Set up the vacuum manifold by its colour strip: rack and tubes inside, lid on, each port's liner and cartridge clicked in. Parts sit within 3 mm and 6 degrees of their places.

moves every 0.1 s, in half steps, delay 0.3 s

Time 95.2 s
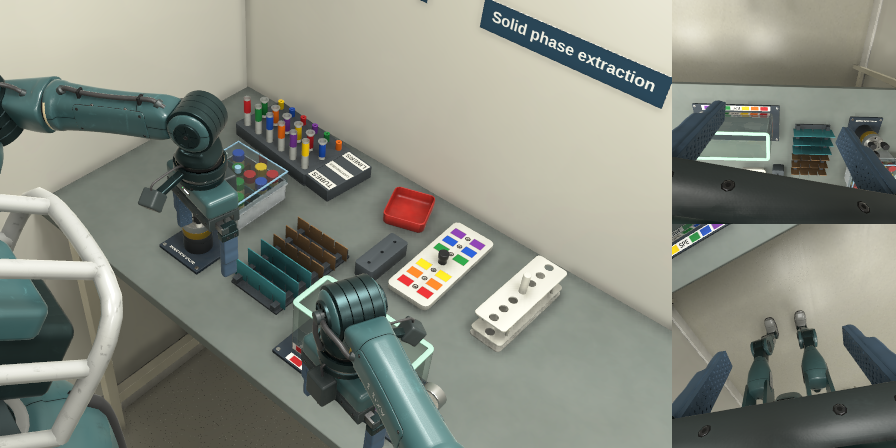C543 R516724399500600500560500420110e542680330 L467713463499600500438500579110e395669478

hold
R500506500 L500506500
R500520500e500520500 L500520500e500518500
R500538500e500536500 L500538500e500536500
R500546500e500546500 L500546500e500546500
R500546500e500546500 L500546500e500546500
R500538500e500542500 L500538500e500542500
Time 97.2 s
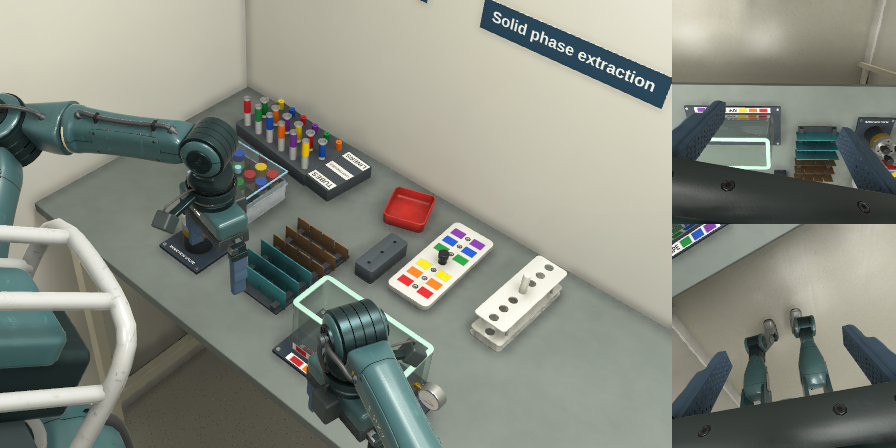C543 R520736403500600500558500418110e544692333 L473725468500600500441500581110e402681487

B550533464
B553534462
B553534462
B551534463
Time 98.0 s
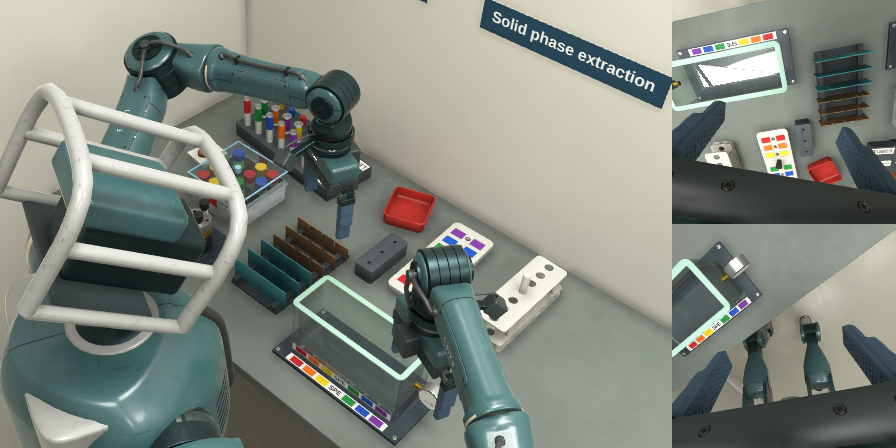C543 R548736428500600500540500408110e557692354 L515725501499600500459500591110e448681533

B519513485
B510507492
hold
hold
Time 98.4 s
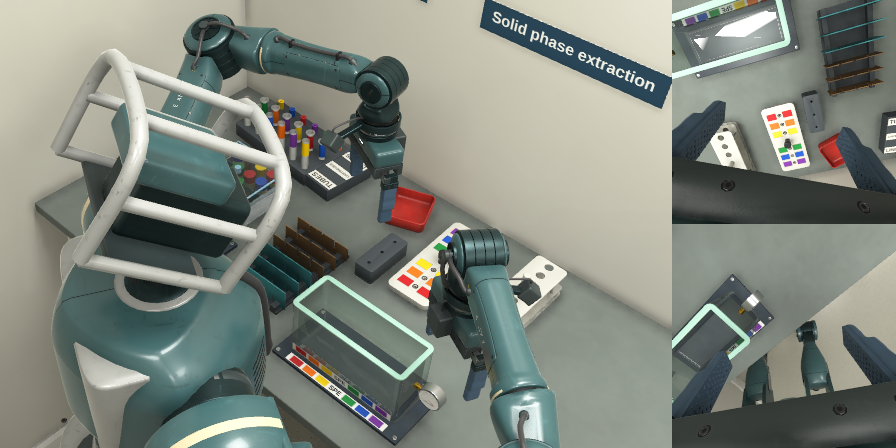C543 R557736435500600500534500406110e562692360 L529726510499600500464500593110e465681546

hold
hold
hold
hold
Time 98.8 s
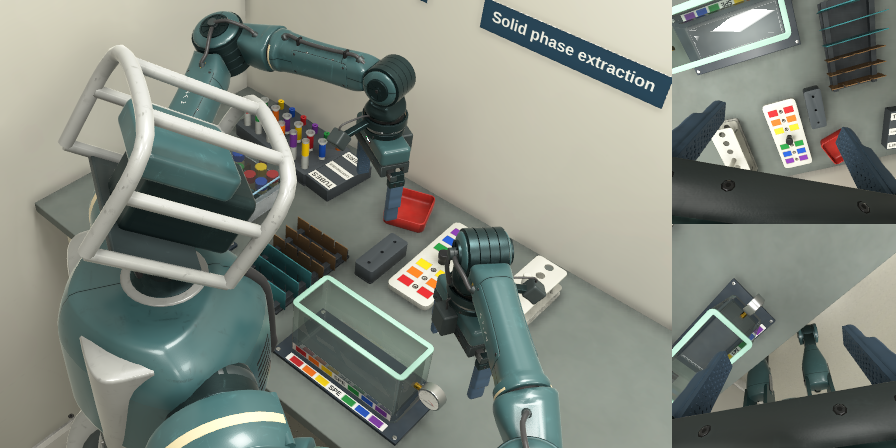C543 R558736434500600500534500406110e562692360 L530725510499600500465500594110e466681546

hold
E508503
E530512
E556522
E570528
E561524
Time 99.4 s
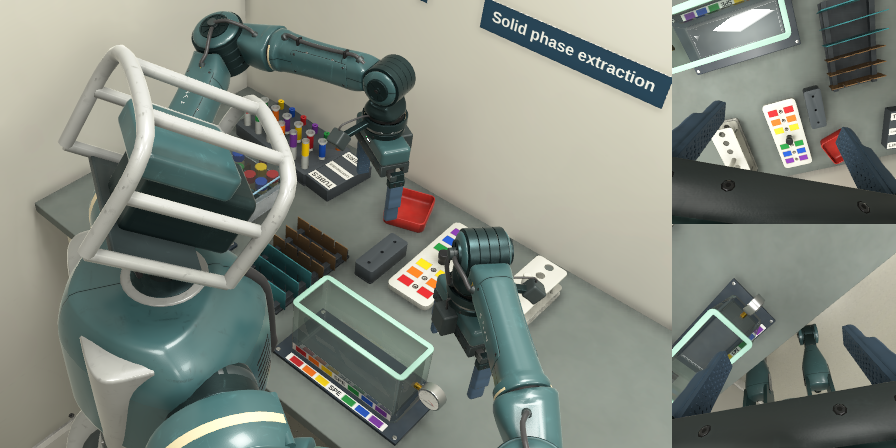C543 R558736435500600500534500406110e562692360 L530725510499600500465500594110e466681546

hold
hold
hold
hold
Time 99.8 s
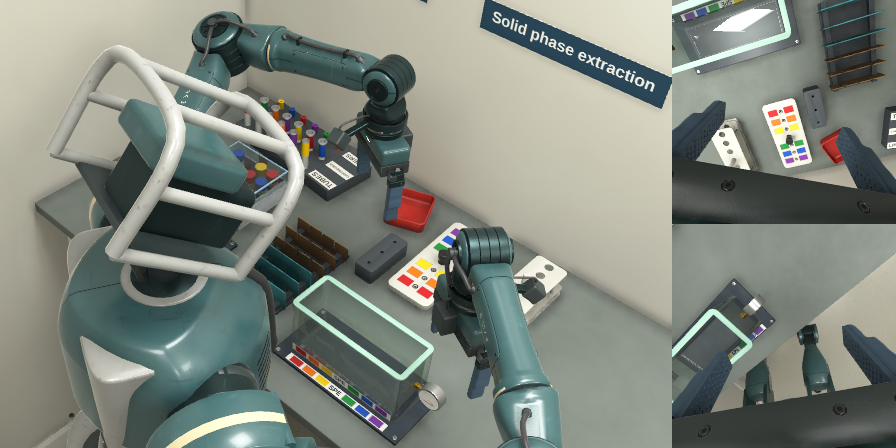C543 R558736435500600500534500406110e562692360 L530725510499600500465500594110e466681546

hold
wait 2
Le503508502
Le508524506
Le512534507
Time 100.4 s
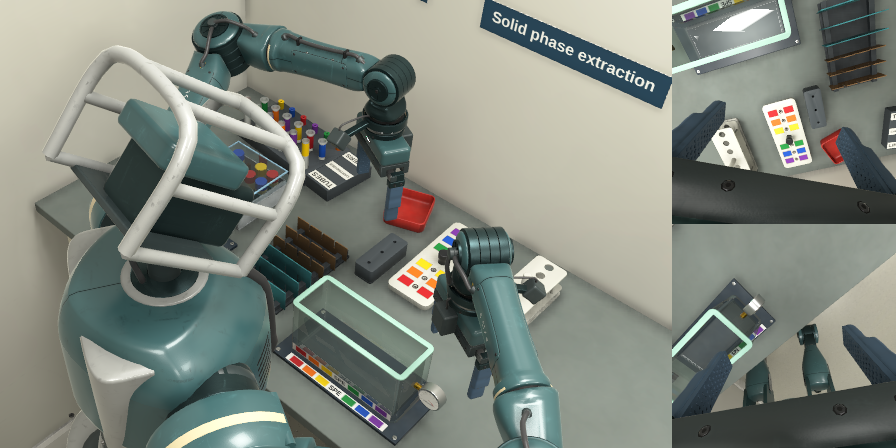C543 R558736435500600500534500406110e562692360 L530725510499600500465500594110e466681546

Le515540506
Le515542506
Le514540505
Le515540504
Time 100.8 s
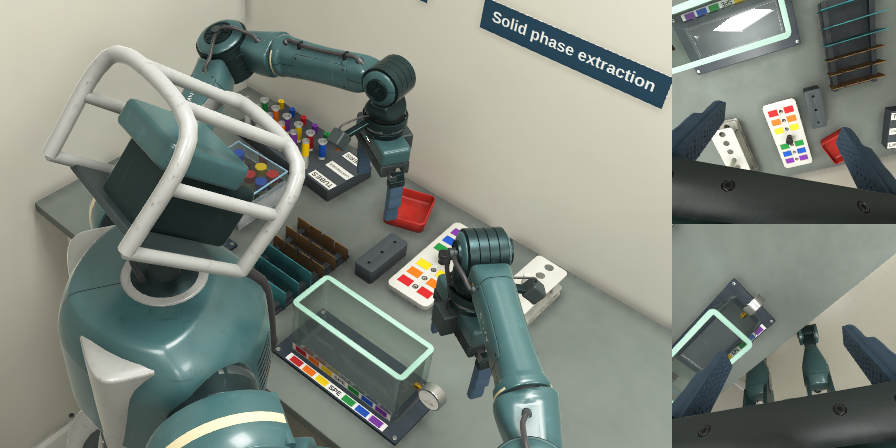C543 R558736435500600500534500406110e562692360 L530725510499600500465500594110e467685547

L500500500500500500460e516542502
R508500493 L504502501498494499460e516534499
R519498482 L513506500497484500460e518524496
R540494463 L528512499496470499460e516510495
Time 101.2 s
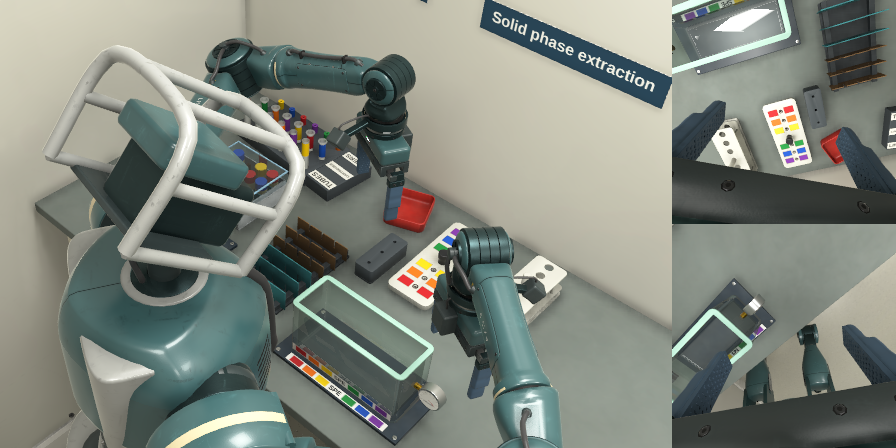C543 R558736435500600500534500406110e562692360 L530725510499600500465500594110e470694548

R562490444 L543518500491454498460e516510495
R576488432 L553520500490444497461e520510493
R581488426 L556524499488438499500e524510491
R581488426 L558524499488436499500e522508491
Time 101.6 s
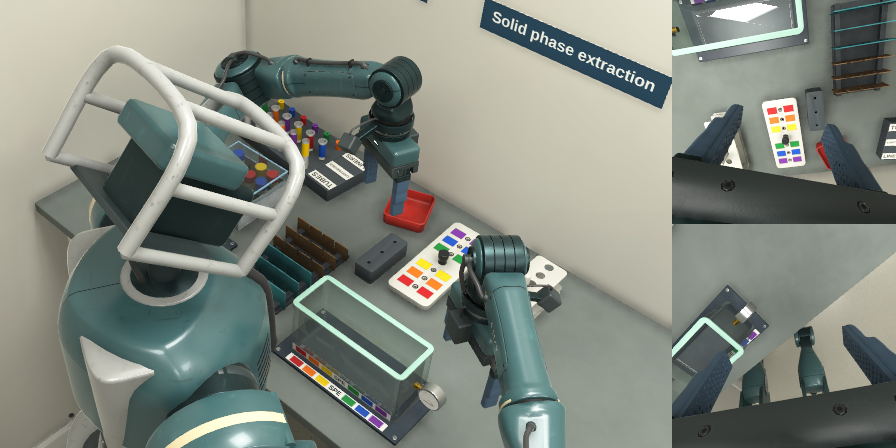C543 R566735428500600500534500406110e561693353 L535728510501600496446503584069e475700548

R581488426 L560524500490434497500e523506490
R566490439498500499500 L557524500490436497500
R546492459 L559522502488436496500
R526496479 L559522502487436498500
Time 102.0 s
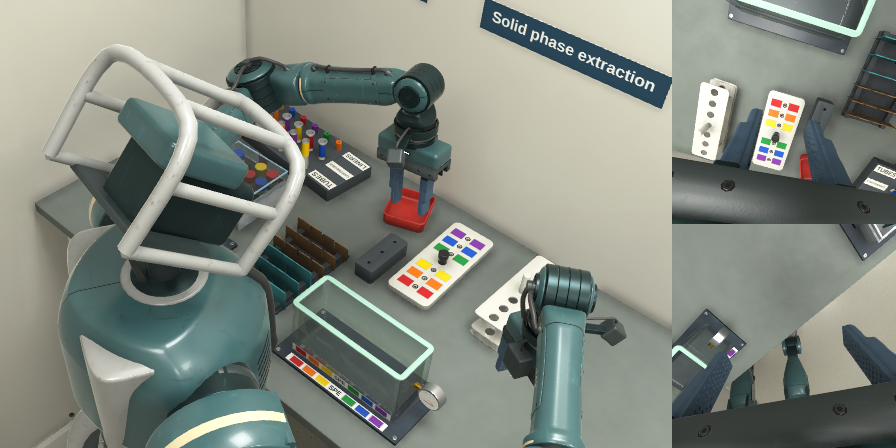C543 R583733412499600501534501406110e559694343 L547733510505599490414510551039e480701546

R509498492 L559522502487438498500
L559524502490438497500
L559524502490436497500
L559524502490436497500
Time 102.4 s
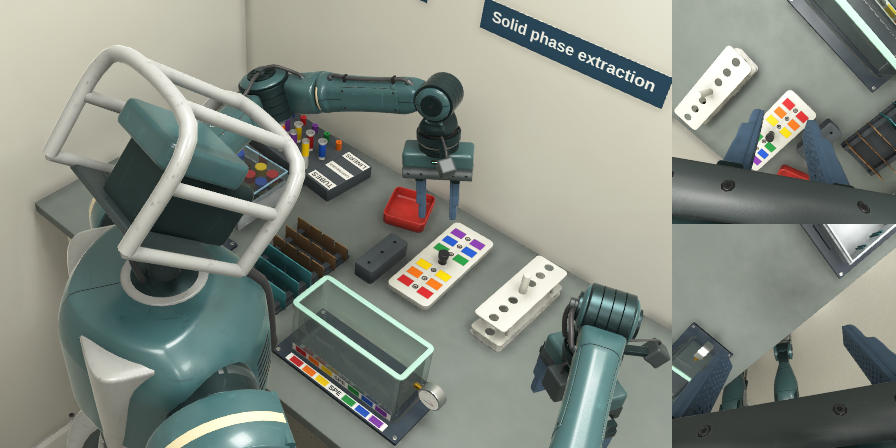C543 R589732406500600500534500406110e558694340 L558737511511598486402513512039e484703544

L560522503490434497500e523504482
L560522503488434499500e524502481
L559522502487436498500
L558524503488436496500
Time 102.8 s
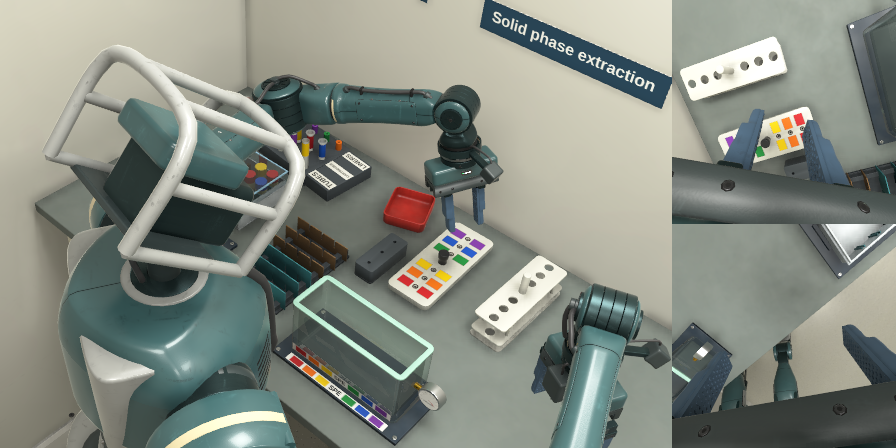C543 R589731406500600500534500406110e558694340 L572743511521597486410514460039e491706540

L559524504490436497500
L546520505491448498500
L526510502496470499500
R500500500 L512504501498486499500
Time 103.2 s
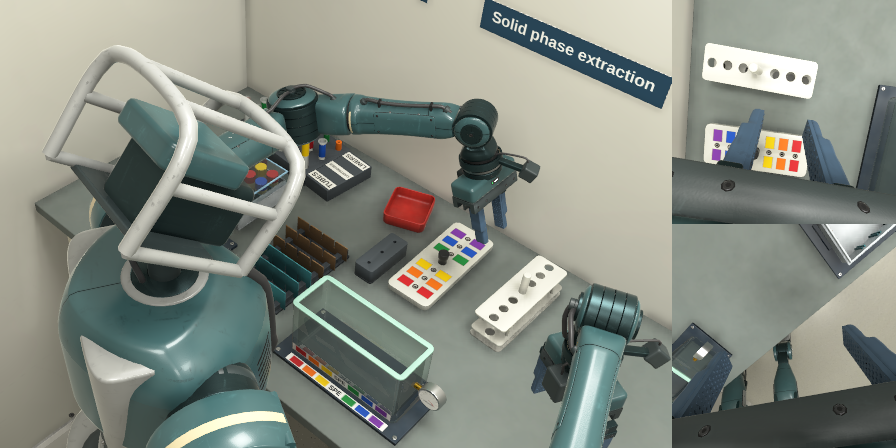C543 R589731406500600500534500406110e558694340 L583747512528595489434511426039e495707536

L510504500498490499500
L510504500498490499500
L510504500498490499500
L509504502498490499500
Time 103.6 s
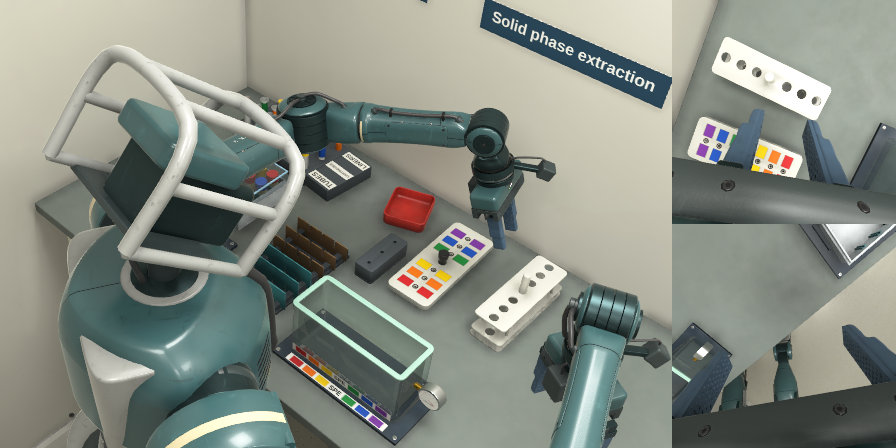C543 R589731406500600500534500406110e558694340 L589749513530595492451508413039e499708533

L509504502497488500500
L511504498497490500500
L518498489500494497500e517530480
L517496490501494496500e522574467
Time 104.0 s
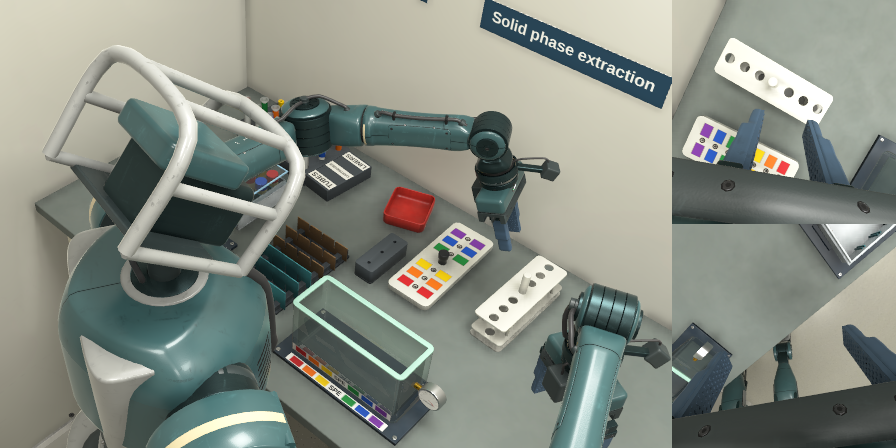C543 R589731406500600500534500406110e558694340 L591750513532595493458508410039e501709532

L508506509497484500500e520594457
L508514519496474502500e523580450
L518516513494466501500e532568431
L525512506494464498500e534558418
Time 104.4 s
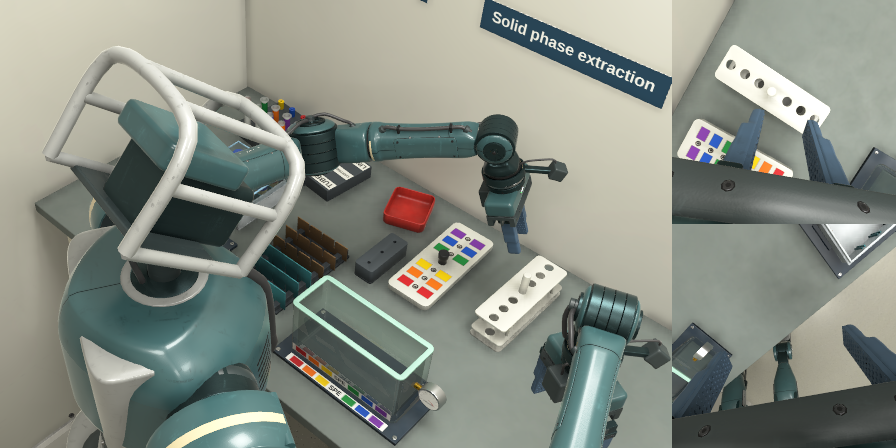C543 R589732406500600500534500406110e558694340 L594750511533594494463507407039e504716527

L528516503494464498500e535542414
L531526506494464498500e533526412
L528538503494468501500e527514420
L520542500499482502500e515510446
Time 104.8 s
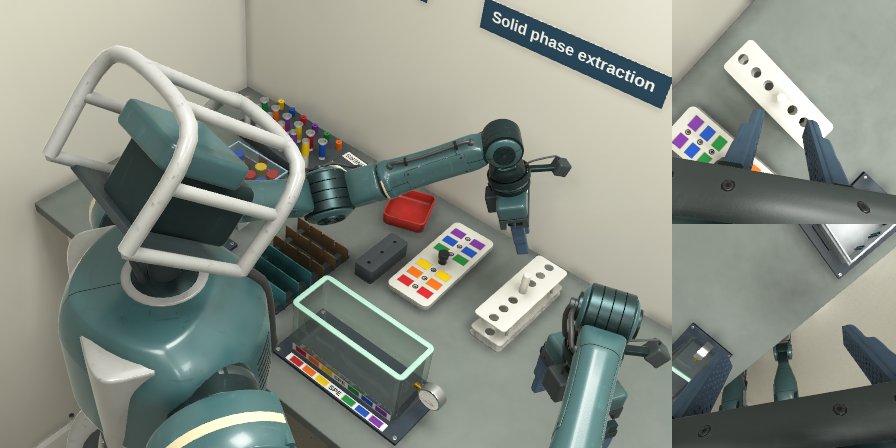C543 R589731406500600500534500406110e558694340 L598753514534594498489502401039e512733509

L511532498
L506514502
hold
hold
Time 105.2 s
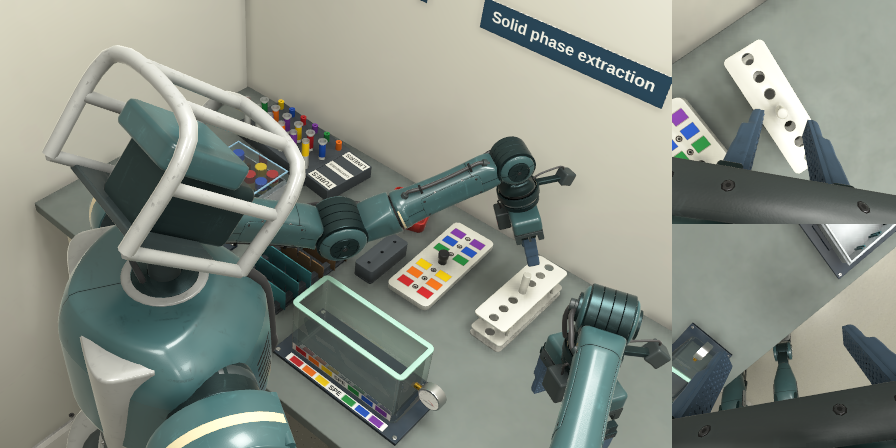C543 R589732406500600500534500406110e558694340 L602760514533594501504499400039e515735499

hold
hold
L503510500
L504524498
L505540496500502500500
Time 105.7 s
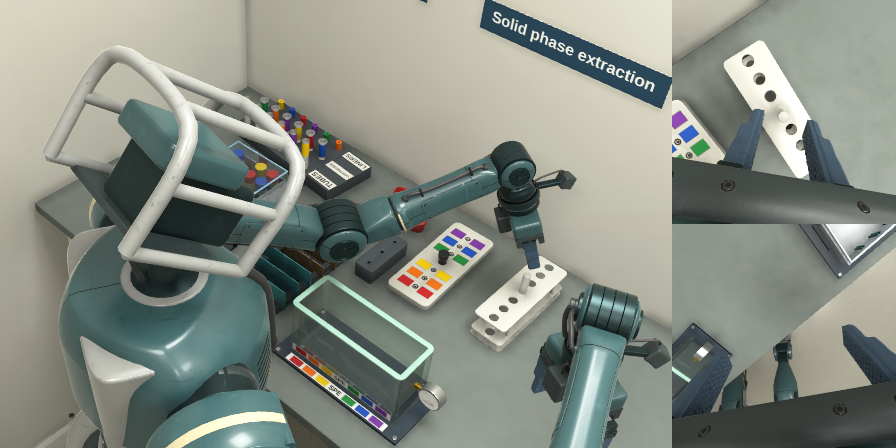C543 R589731406500600500534500406110e558694340 L603761514534594501504500400039e515736498

L507548498
L504550498
L501548498
L500540500
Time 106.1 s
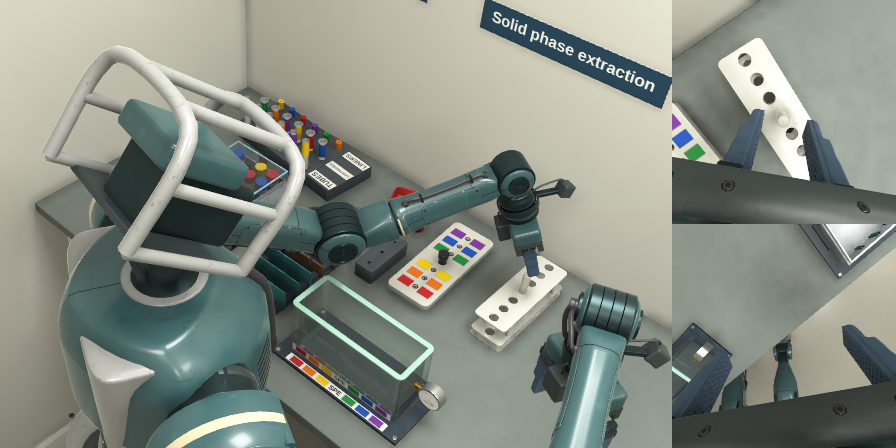C543 R589731406500600500534500406110e558694340 L604767514534594501503500400039e515737498

L500532500
L500516500
hold
hold
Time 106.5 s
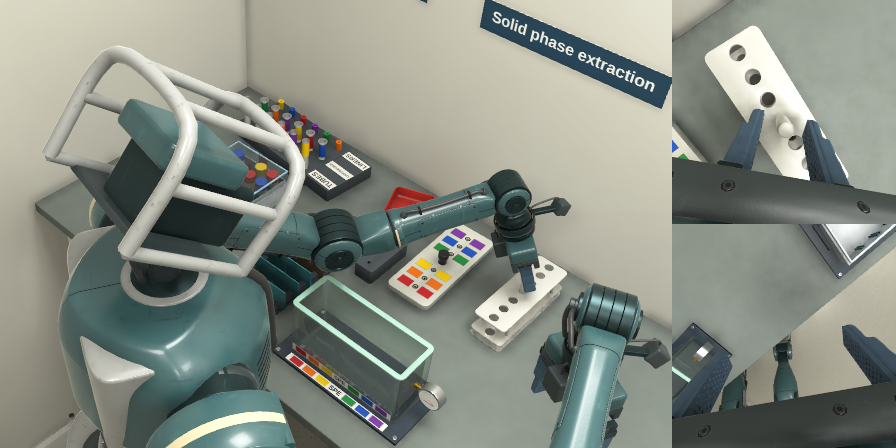C543 R589731406500600500534500406110e558694340 L604776514534594501503500400039e514740497

L500500500500500500460
hold
hold
hold
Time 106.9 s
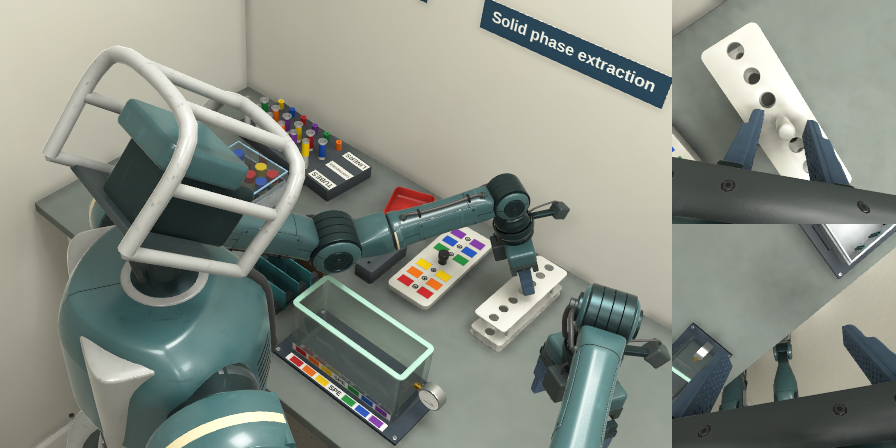C543 R589731406500600500534500406110e558694340 L604778514534594501503500400038e513741496

hold
hold
L500496500
L500482500
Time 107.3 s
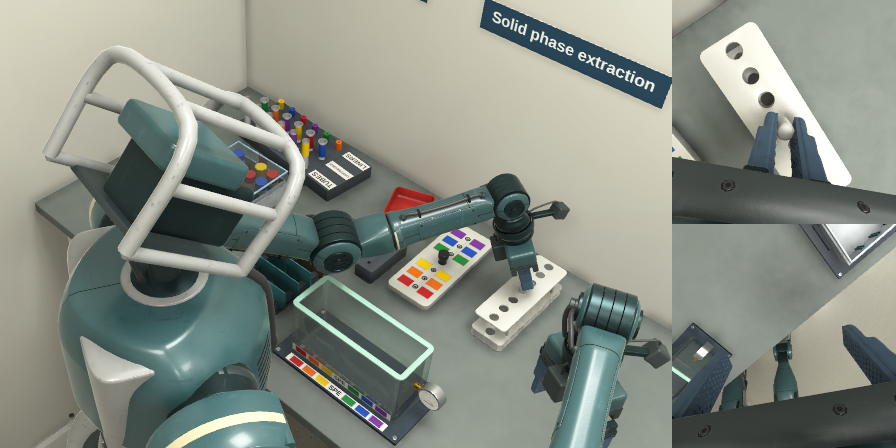C543 R589731406500600500534500406110e558694340 L604778514534594501503500400014e513741496

L502462501
L502430501
L500404500
L495392496
L489390494500502500500
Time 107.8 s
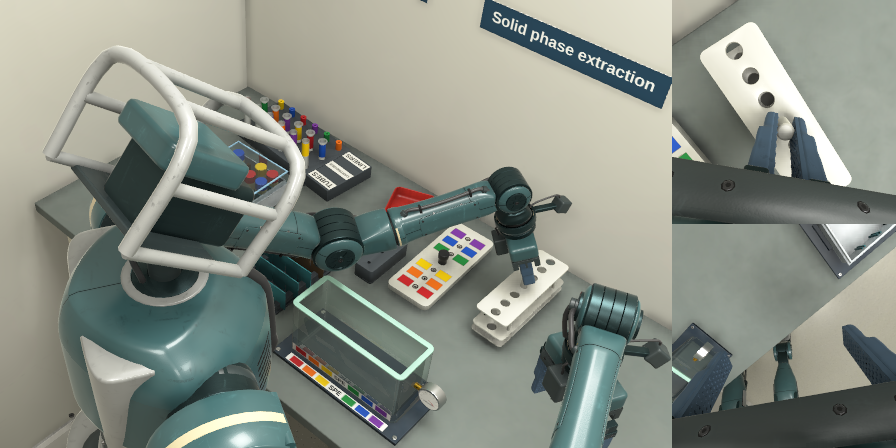C543 R589732406500600500534500406110e558694340 L604773514534594501503500400014e514740497

L472406487500508500500
L458428479500514500500e494506508
L454458478500524500500e488520513
L454480478500534500500
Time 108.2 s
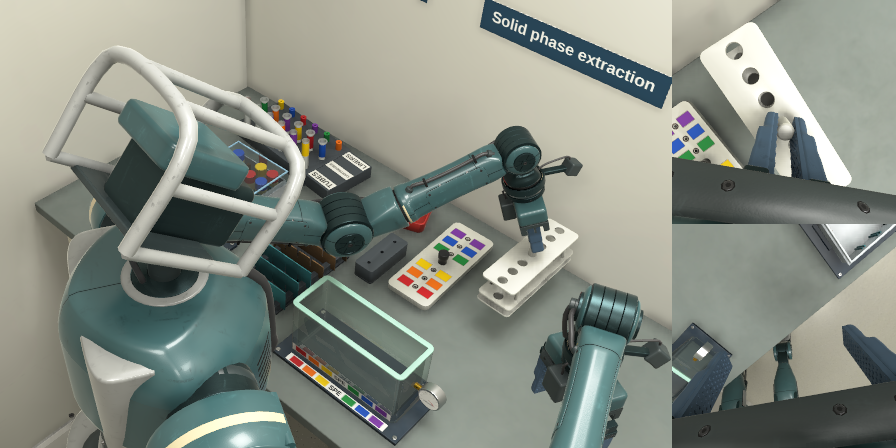C543 R589732406500600500534500406110e558694340 L603750513534594501502500400014e517732497

L449494474500538500500
L443494470500538500500e471534536
L436494465500538500500e459522572
L430498463500540500500e452512587
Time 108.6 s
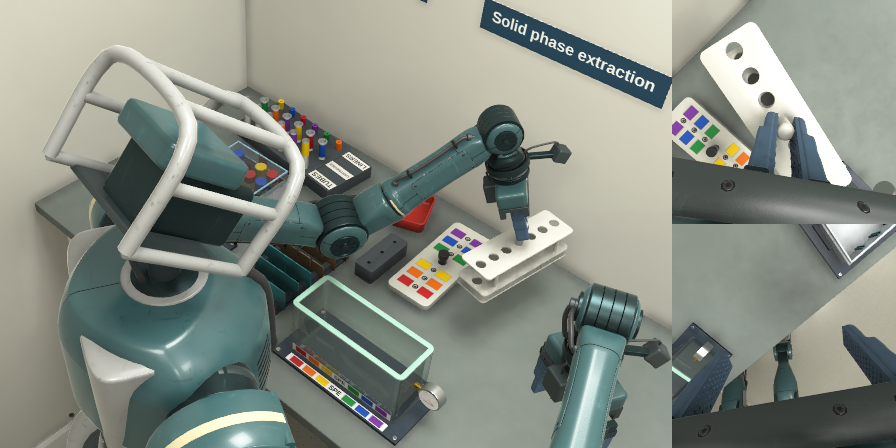C543 R589731406500600500534500406110e558694340 L593742508534594494482500402014e515735499

L429500462499540502500e452506577
L430500463499540502500e458502563
L429500462499540502500e460502553
L428500463499540502500e463502542
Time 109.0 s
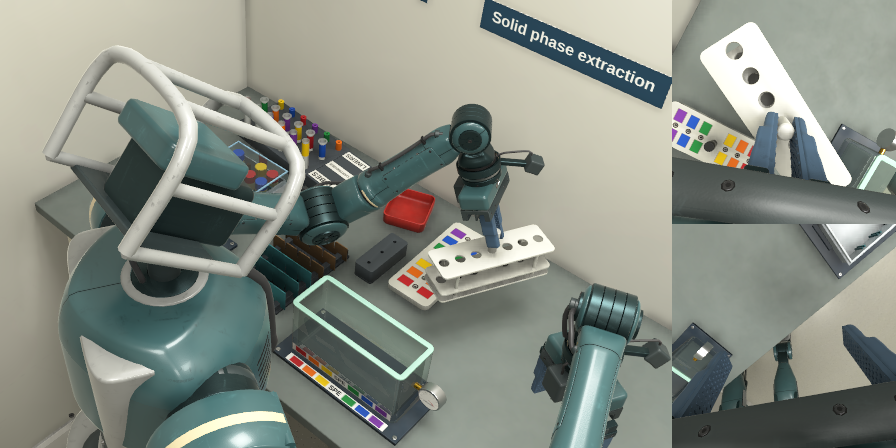C543 R589732406500600500534500406110e558694340 L578741499531594485453501412014e505740514

L429498464499540502500e467500538
L432498464500538500500e470498533
L430500463500538500500e470496533
L429498464500540500500e468488536
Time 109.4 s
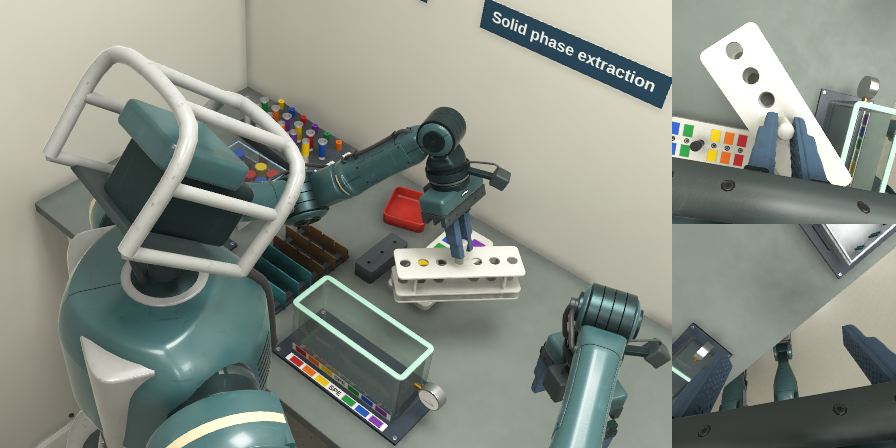C543 R589731406500600500534500406110e558694340 L563741491524594476430500429014e498740524

L429498464499540502500e468480539
L429498464499540502500e467476540
L429498464497540500500e470470537
L429498464500540500500e470470537
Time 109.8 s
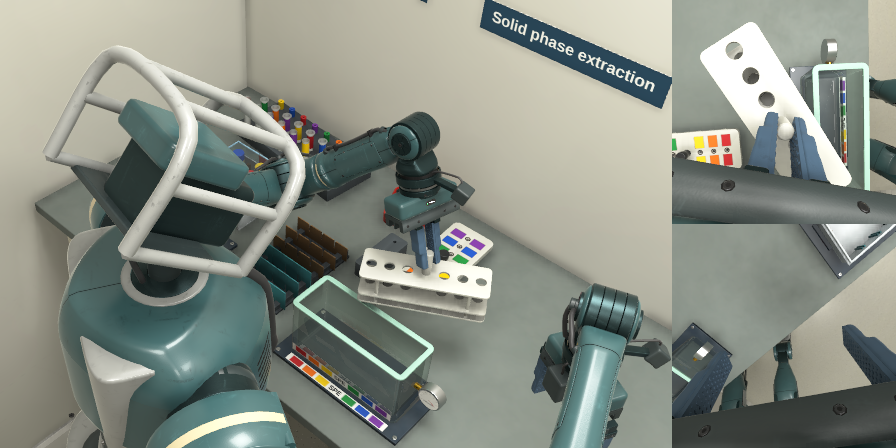C543 R589731406500600500534500406110e558694340 L550741485518594472415501448014e493739529

L431498466500538500500e476464532
L434498468499536502500e480464527
L449498474499528502500e484472521
L468498483499518502500e492480511
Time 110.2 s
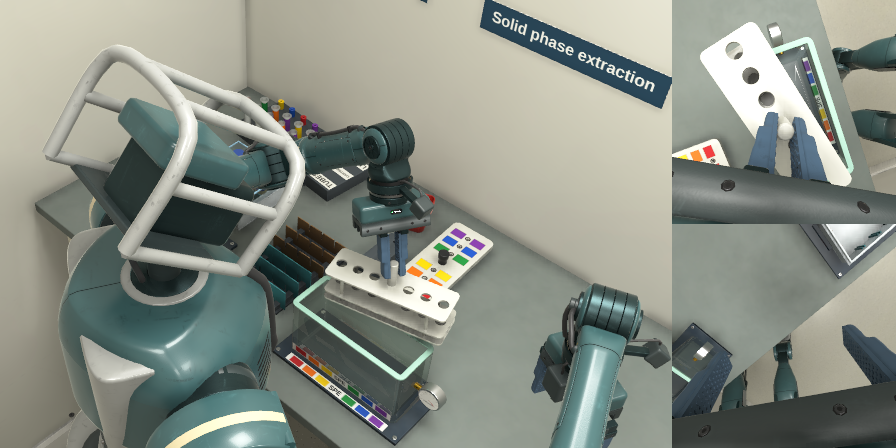C543 R589732406500600500534500406110e558694340 L535740478509594468403501474014e487733537

L484498491
hold
L500500500
hold
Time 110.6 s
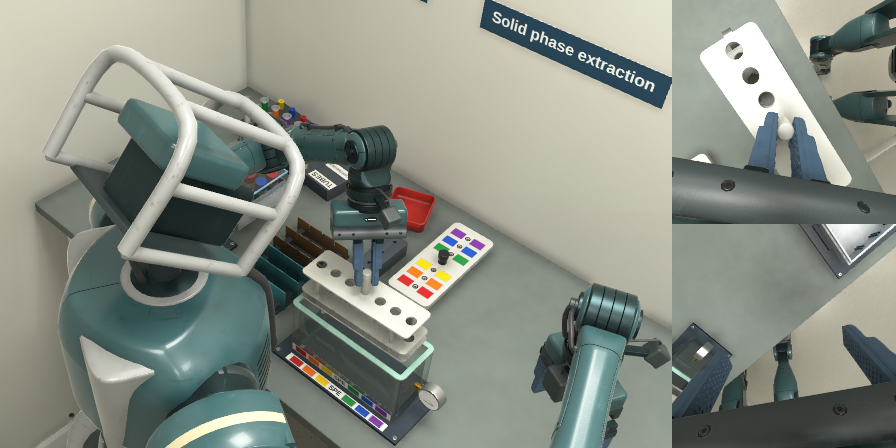C543 R589731406500600500534500406110e558694340 L526740473503594466400500492014e483727541

L500502500
L503508502500502500500
L505516504500504500500e494496505
L506522502e487492510
L503524500e484498511
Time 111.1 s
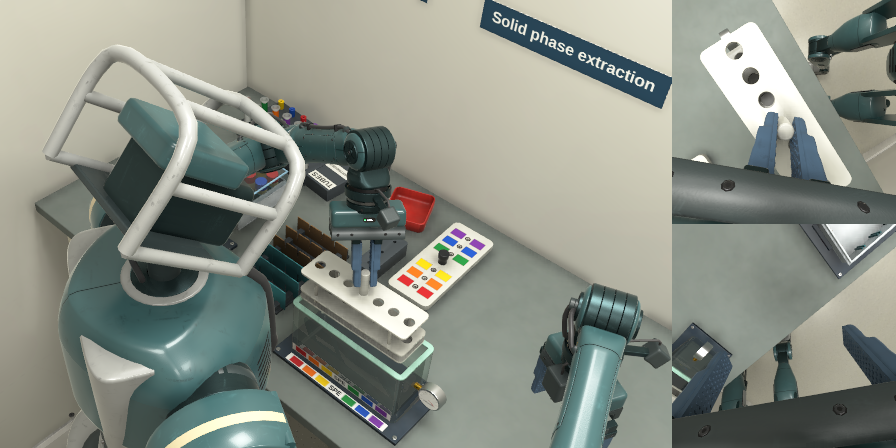C543 R589732406500600500534500406110e558694340 L526740473502594466400500492014e483727541

L500528500e485506506
L500534500e486512505
L502546501
L502560501
